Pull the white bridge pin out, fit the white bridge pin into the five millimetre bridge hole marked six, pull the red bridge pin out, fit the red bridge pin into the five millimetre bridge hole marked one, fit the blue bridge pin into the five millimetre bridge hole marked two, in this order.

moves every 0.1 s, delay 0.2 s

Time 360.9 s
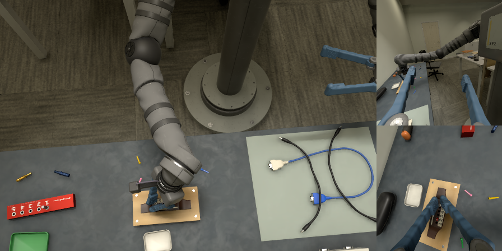C571 R470739267465590472456510589005e467688364 L582677344402507516517530594124e660716404

R500503500
R500505500
R500507500
R500508500
hold
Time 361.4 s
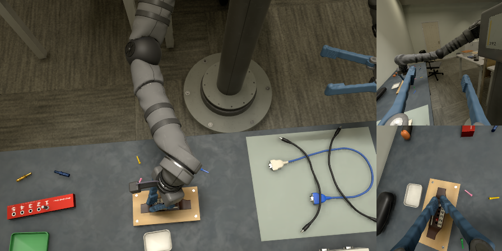C571 R470740267465589472456510589005e467688365 L582677344402507516517530594124e660716404

hold
R500501500
R500499500500500500510
R500498500500500500507
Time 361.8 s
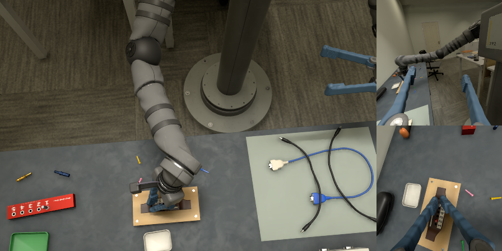C571 R470742267465589472456510589005e467689365 L582677344402507516517530594124e660716404

hold
hold
hold
R500495499502494502500
